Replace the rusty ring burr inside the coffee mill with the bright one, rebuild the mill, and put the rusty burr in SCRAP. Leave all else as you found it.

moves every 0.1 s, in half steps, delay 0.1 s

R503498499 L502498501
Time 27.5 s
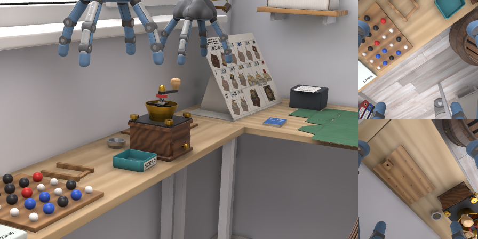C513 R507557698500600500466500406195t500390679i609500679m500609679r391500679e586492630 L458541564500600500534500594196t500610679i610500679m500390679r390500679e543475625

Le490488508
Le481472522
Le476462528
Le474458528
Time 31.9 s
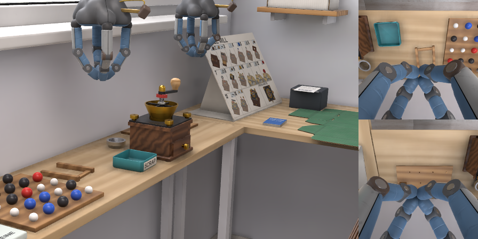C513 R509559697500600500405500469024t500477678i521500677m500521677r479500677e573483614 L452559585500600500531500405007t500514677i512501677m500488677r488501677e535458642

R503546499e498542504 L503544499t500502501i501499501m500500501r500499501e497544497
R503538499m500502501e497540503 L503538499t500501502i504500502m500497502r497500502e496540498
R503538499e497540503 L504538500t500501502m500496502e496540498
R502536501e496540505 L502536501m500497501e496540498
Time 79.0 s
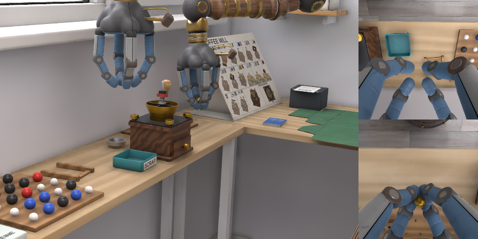C513 R515597691510599493405508469002t500491680i511501681m500512680r487501680e602511739 L464559590500600499531499405025t500522679i522500679m500478679r478500679e496458496

R508556510501500498500
R504548506e489504490
R502542501
R503534499
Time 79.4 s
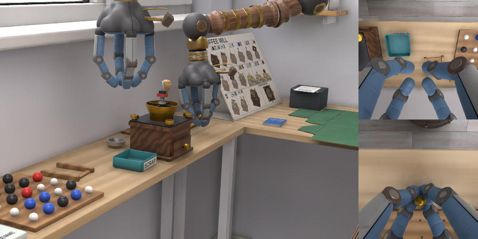C513 R516608693511599494405509469002t500491680i511501681m500512680r487501680e602512736 L464559590500600499531499405025t500522679i522500679m500478679r478500679e496458496

R503520497
hold
hold
R501500503498500495500
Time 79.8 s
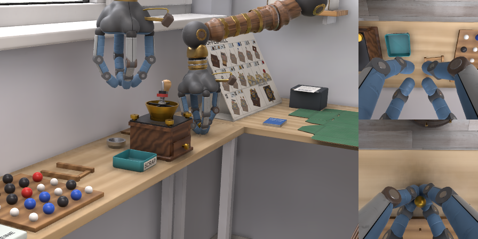C513 R516611693511599494405509469001t500491681i511501681m500512680r487501680e602513735 L464559590500600499531500405025t500522679i522500679m500478679r478500679e496458496

R501500503496500489500
R499500502494500489500
R501500503492500488500
R501500503492500488500
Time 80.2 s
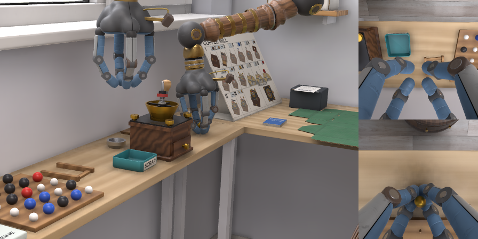C513 R516611693519598490406515468001t500491681i511501681m500512680r487501680e597512735 L464559590500600499531499405025t500522679i522500679m500478679r478500679e496458496

R502500501494500489500i491499496
Rt500504497i494499496m500496497r504499498
R502500501499500497500t500500498i498499497m501499498r502499499
Rt500498498i500499497m501500498r501499499
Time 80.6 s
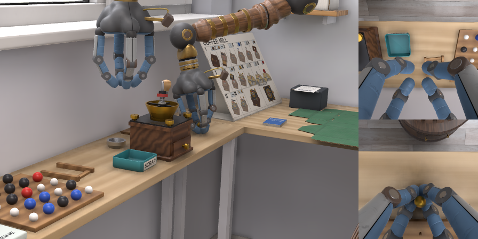C513 R516611693524596487407519468002t500490680i512501681m500512680r487501680e593512734 L464559590500600499531499405025t500522679i522500679m500478679r478500679e496458496

Rt500498499i500499498m500500499
hold
Rt500498500i501500499m500501500r499500500
Ri501500499
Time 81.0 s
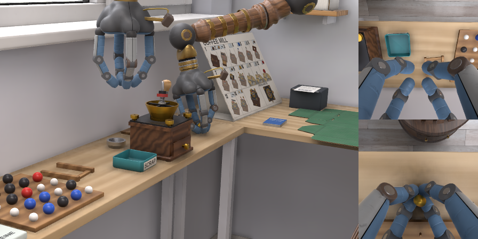C513 R516611693525596487407519468005t500488679i513500680m500513679r487500679e593512734 L464559590500600499531499405025t500522679i522500679m500478679r478500679e496458496

Rm500501500
Rr499500500
Rt500498500i502500500m500502500r497500500
Rr496500500
